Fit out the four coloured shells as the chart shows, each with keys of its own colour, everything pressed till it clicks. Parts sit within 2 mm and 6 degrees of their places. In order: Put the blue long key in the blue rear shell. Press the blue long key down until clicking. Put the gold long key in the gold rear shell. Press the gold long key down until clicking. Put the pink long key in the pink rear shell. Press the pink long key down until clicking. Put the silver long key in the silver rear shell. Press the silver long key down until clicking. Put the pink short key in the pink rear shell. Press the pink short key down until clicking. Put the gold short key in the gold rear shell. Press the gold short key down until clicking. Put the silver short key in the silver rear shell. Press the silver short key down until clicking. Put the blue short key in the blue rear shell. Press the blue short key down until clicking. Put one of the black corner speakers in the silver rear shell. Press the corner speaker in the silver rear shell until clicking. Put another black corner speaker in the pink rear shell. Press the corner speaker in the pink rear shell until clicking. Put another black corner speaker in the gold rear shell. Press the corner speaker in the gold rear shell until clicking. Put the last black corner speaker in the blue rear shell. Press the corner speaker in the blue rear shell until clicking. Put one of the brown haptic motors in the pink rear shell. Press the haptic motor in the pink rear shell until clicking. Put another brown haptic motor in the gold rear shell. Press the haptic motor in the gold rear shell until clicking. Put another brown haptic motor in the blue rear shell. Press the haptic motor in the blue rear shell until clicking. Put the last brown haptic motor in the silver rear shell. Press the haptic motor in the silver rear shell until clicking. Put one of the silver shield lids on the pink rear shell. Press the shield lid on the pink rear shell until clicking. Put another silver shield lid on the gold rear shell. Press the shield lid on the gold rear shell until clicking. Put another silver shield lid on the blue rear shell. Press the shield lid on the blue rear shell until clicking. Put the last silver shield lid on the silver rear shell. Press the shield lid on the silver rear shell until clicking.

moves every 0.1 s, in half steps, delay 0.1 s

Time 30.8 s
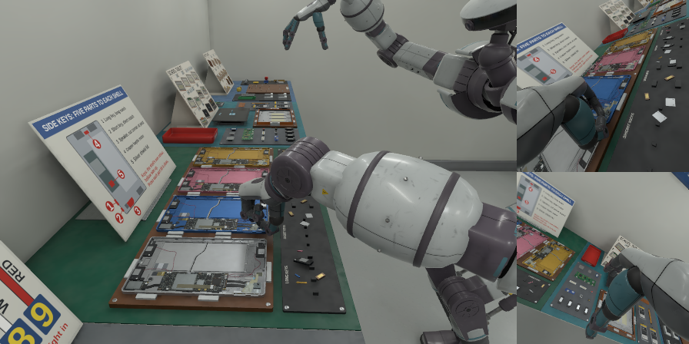C524 R549521594500600500400501510119t521486652i530630654m506630655e653530645 L505607413498599514566511426000t524451633i528434636m509445579e615567320

L480502500500536498500
L480500502500538498500
L482500502500538498500
L484500502500536498500
L486500502500536498500
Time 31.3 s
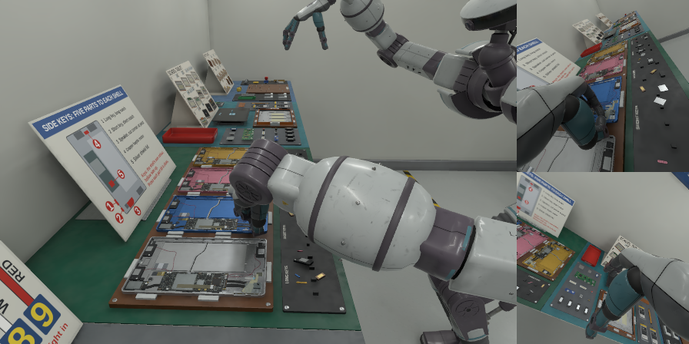C524 R549521594501600500400501510119t521486652i530630654m506630655e653530645 L501607413504599514537512408000t524451633i528434636m509445579e605571327

L486500502500536498500
L488500504498538498500
L494500504498530498500e459496533
L498502502
hold
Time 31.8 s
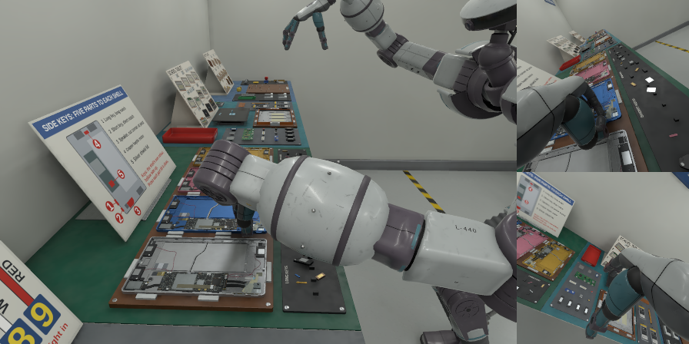C524 R549521594501600500400501510119t521486652i530630654m506630655e653530645 L498607414509599513509512401000t524451633i528434636m509445579e593573337

L500500498498500498500
L500500500
hold
L500504500
L498508498
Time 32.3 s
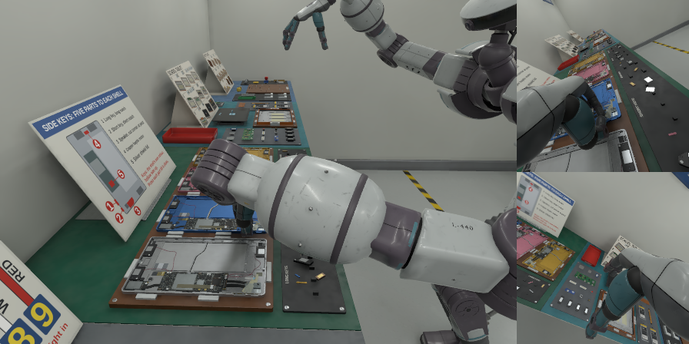C524 R549521594501600500400501510119t521486652i530630654m506630655e653530645 L498607414510599512509511401000t524451633i528434636m509445579e592573338

L498512498
L498512500
L498508500
L496504500
L494500500t501497498i501503498
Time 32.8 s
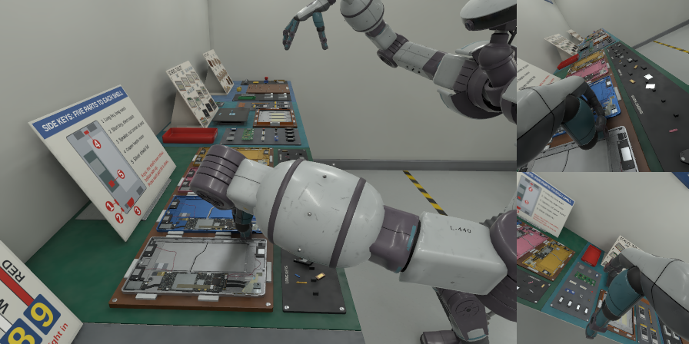C524 R549521594501600500400501510119t521486652i530630654m506630655e653530645 L497609413510599512509511401000t524451633i528434636m509445579e592574338

Lt499500500i500501500
Lt500501500i500499500
hold
Lt500504500i499495500m500501506
Lt500504500i499495500m500500507
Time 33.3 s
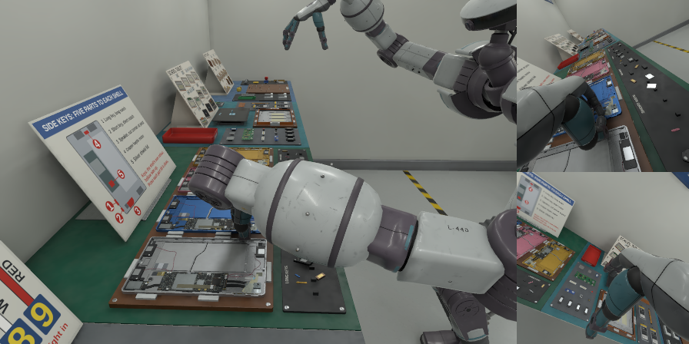C524 R549521594501600500400501510119t521486652i530630654m506630655e653530645 L497609413510599512509511401000t524453633i528433636m509445579e592574338

Lt500502500m500500508
Lt500501500m500500507
L500498500500502502500m500500503
L502494502502504508500m500500503
L502492508502504510500m500500503
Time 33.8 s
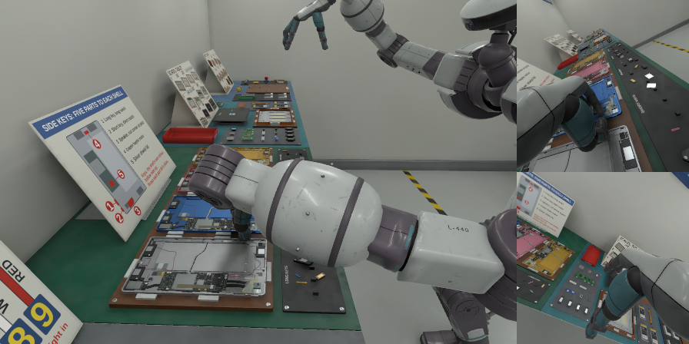C524 R549521594501600500400501510119t521486652i530630654m506630655e653530645 L497609414509599512507511401000t524456633i527428636m509446590e592574338

L504496518500502508500
L502500520
hold
L500504502
L500508498
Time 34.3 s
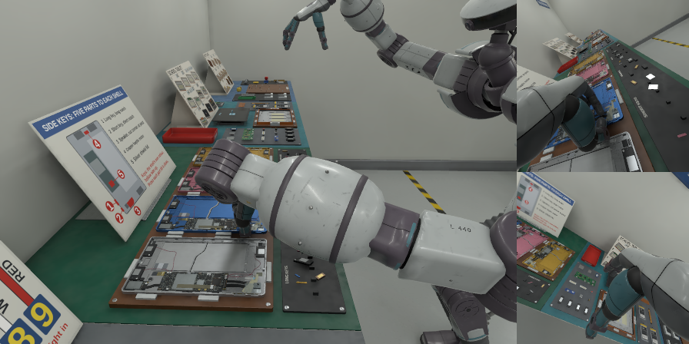C524 R549521594501600500400501510119t521486652i530630654m506630655e653530645 L497608417504599512506511401000t524456633i527428636m509446593e592574338

L500512500
L500514500
L500516500
L500518502t500501502
L500518502t500502503
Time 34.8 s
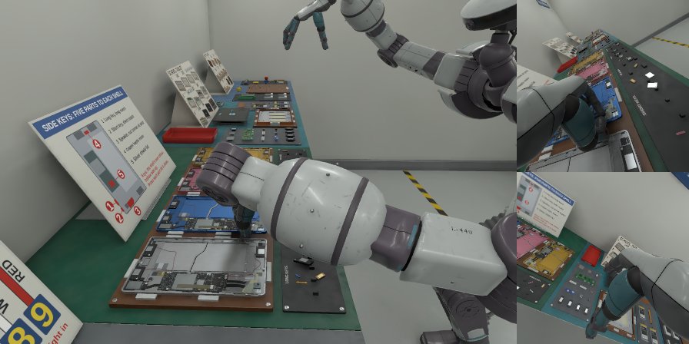C524 R549521594500600500400500510119t521486652i530630654m506630655e653530645 L497609416504599512506511401000t524454631i527428636m509446593e593575338

hold
Lt500503504
hold
Lt500504505
hold
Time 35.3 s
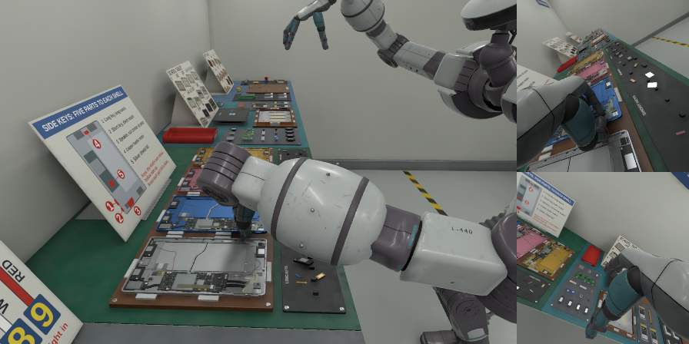C524 R549521594500600500400500510119t521486652i530630654m506630655e653530645 L497609416504599511506511401000t524454631i527428636m509446593e593575338

L500508502t500505505
L500494502
L504480492t500505504
L515468472502502500500t500504503e516480478
L529468445t500500499
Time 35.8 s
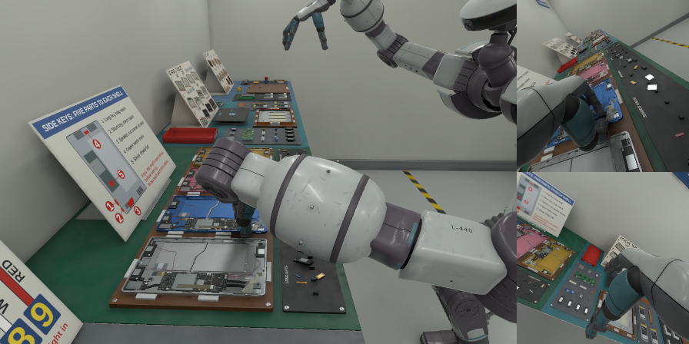C524 R549521594501600500400501510119t521486652i530630654m506630655e653530645 L498607415504599512505511401001t524458636i527428636m509446593e593574338

L542478419502504502500t500498497
L550492403500506502500t500497497
L550498399500506500500
L552502399500506498500e561476453
L552500399500506500500
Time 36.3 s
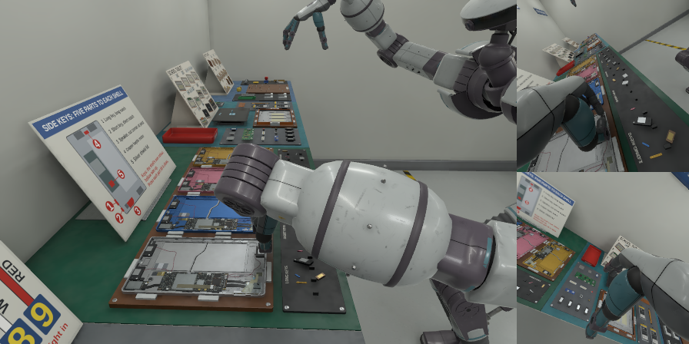C524 R549521594500600500400500510119t521486652i530630654m506630655e653530645 L509603393503599512501512401000t524456634i527428636m509446593e606569326

L550502403500506500500
L546504411500506500500
L536510429
L525514451500504498500
L515514472
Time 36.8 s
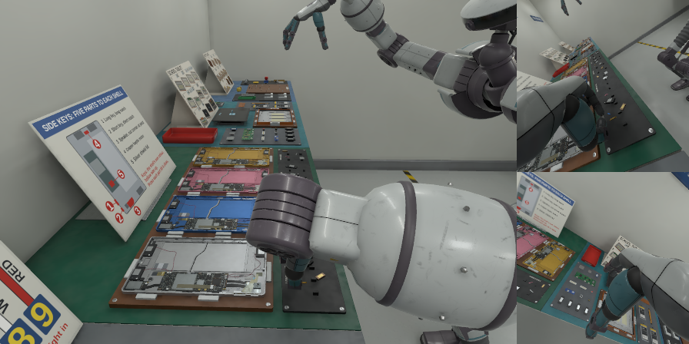C524 R549521594500600500400500510119t521486652i530630654m506630655e653530645 L521604371503599512497512401000t524456634i527428636m509446593e621564316

L504508490
hold
hold
hold
L508502516498502500500
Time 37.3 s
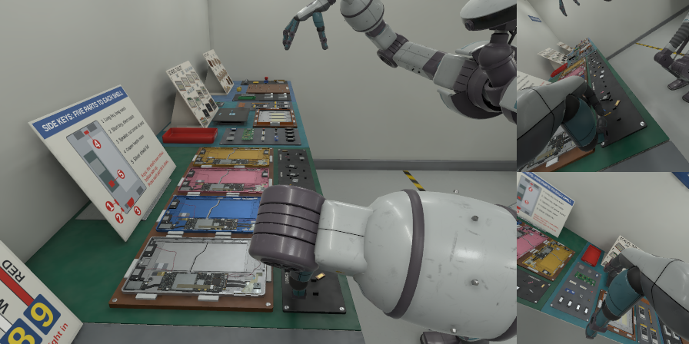C524 R549521594501600500400501510119t521486652i530630654m506630655e653530645 L522606369504599512496512401000t524456634i527428636m509446593e623564315

L515506530
L517512532
L511516522
L506520512e502496498
L502524504
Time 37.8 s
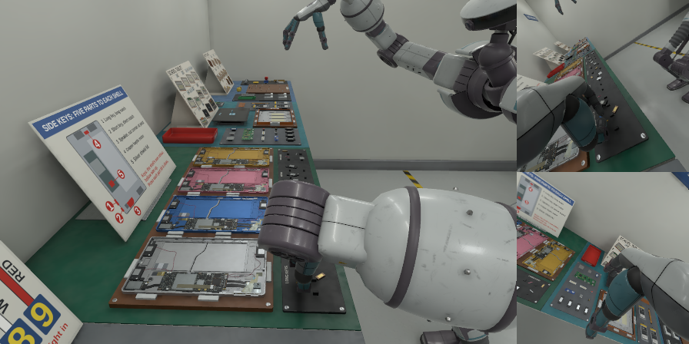C524 R549521594501600500400501510119t521486652i530630654m506630655e653530645 L525608375504599511495511401000t524456633i527428636m509446593e624564315

L500520500
L500518500
hold
hold
Li500503499
Lt500496500i501506499
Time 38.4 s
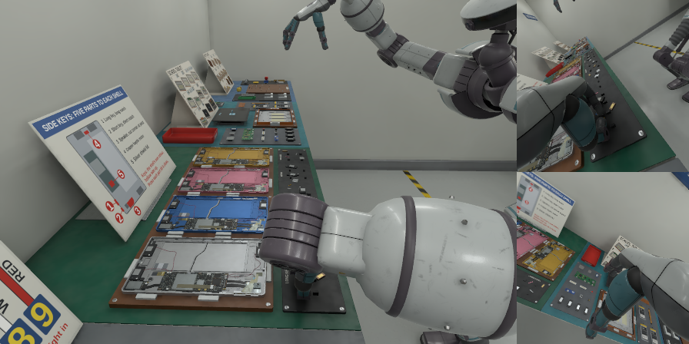C524 R549521594500600500400501510119t521486652i530630654m506630655e653530645 L525612375504599511495512401000t524456633i527428636m509446593e625564315

hold
Lt500496500i500504500
Lt500497500i500502500
L500502500t500497500
Lt500500499
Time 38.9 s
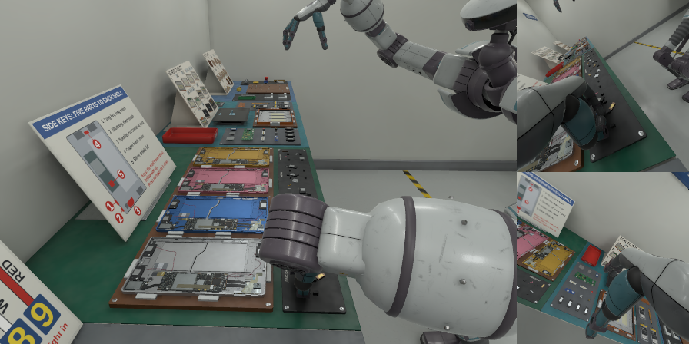C524 R549521594501600500400501510119t521486652i530630654m506630655e653530645 L525612375504599511495512401000t524452633i528434636m509446593e625564315

Lt501498499i501504498m500500498
Lt501496497i501506496m500501496
L500500500
L500490500t501495498i501506497m500500496
L500476504m500500496
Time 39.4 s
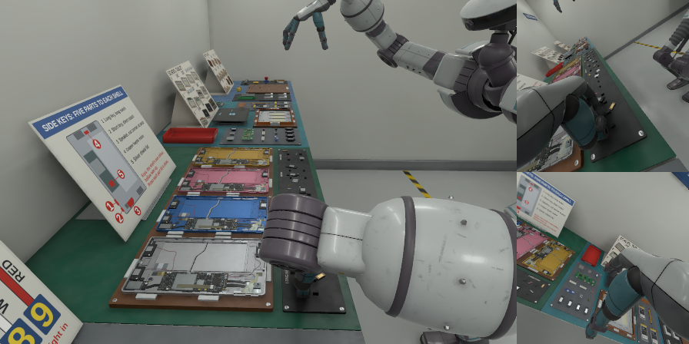C524 R549521594501600500400501510119t521486652i530630654m506630655e653530645 L525612375504599511495512401000t524452633i528434635m509447589e625564315

L501468524m500500496
L505472548t501494497m500500496
L506480576
L506488596500498498500i501506497m500500496
L505496608500496498500e472512515
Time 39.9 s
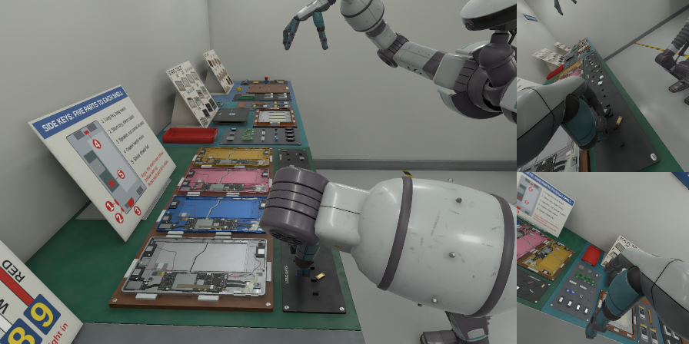C524 R549521594501600500400501510119t521486652i530630654m506630655e653530645 L526606384504599511495511401000t524452633i528434636m509446583e623564316

L505500610502496498500e470512517
L505500610m500498498e465516521
L505500610502498498500
L505500610
L503500610500496498500
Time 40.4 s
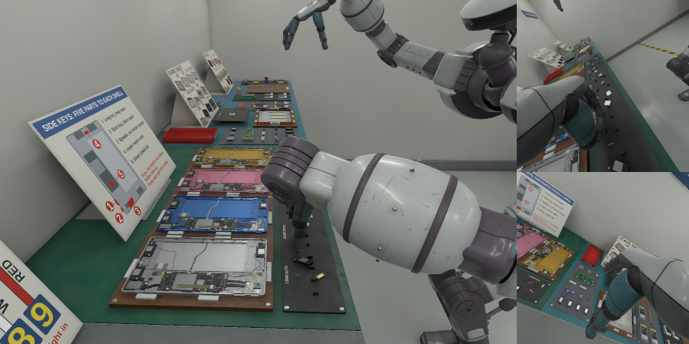C524 R549521594501600500400501510119t521486652i530630654m506630655e653530645 L527605412505599511498511401000t524452633i528434636m509445579e614569321

L501500610e451520537
L501500610e449518541
L499500610502498500500e447518545
L497500610e445520551
L495500610502496500500e443520557
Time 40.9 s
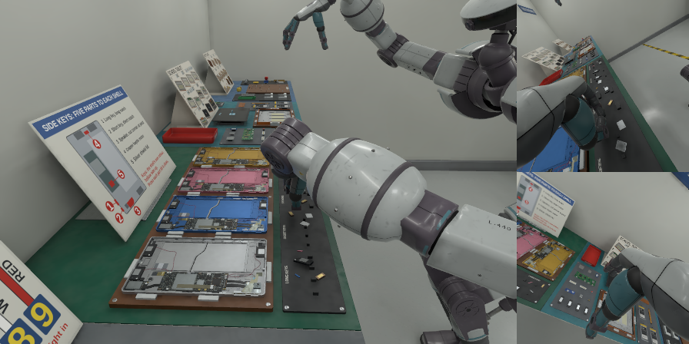C524 R549521594501600500400501510119t521486652i530630654m506630655e653530645 L528605441507599511500511401000t524452633i528434636m509444579e600574332

L493500610500496498500e443518561
L489500608e440516567
L485502608502498500500e442514569
L481502608502496500500
L476502605
